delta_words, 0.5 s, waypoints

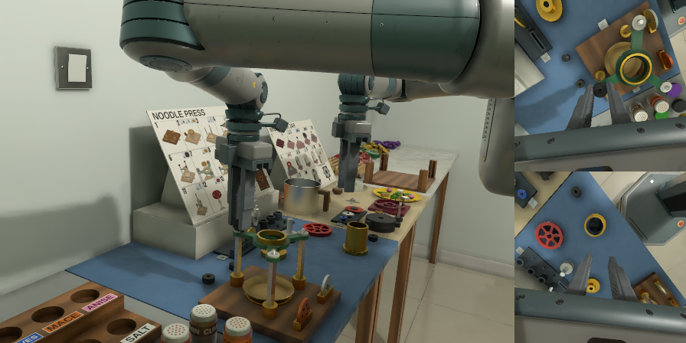R 237 259 1036, 0 100 0, 18 0 -98, 32. L -21 289 815, 0 100 0, 62 0 -79, 25. Base. Camera 449, 1 22 98, 100 -5 0

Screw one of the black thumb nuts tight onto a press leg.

R right 0 L down 3 cw 74 close 25 B499501500
